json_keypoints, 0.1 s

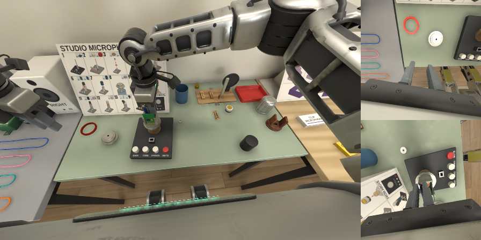R 403 60 142, 0 0 -100, -99 11 0, 10. L 330 340 191, 0 0 -100, -26 -97 0, 30. Base. Head -6 55. Camera 112 -8 476, 57 -6 -82, -11 -99 0
{"right": {"points": [402.5, 59.1, 261.8, 417.9, 57.9, 141.8, 387.8, 61.2, 141.7]}, "left": {"points": [330.0, 339.5, 311.2, 323.7, 315.4, 191.2, 336.8, 364.0, 191.3]}, "base": [0.0, 0.0, 0.000], "head": [-0.105, 0.960]}

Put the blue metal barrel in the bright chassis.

{"right": {"points": [402.9, 58.4, 267.3, 418.4, 57.3, 147.3, 388.2, 60.7, 147.2]}}
